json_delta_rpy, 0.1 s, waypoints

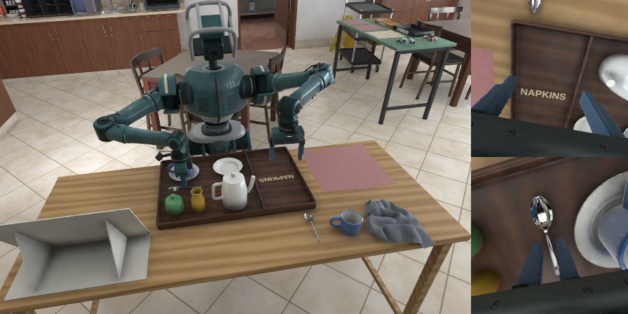R 369 -185 40, 1 1 -100, -100 2 -1, 20. L 500 207 200, -1 0 -100, -8 -100 0, 93. Base. Camera 1436 -107 863, -82 11 -56, 16 99 -4

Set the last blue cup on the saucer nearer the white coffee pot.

{"right": {"position": {"x": 0.0, "y": -0.2, "z": 34.9}, "rotation": {"roll": -0.4, "pitch": 0.2, "yaw": -0.6}, "grip": 0.21}, "base": {"forward": 0.8, "left": -0.2, "turn_left": 0.0}}
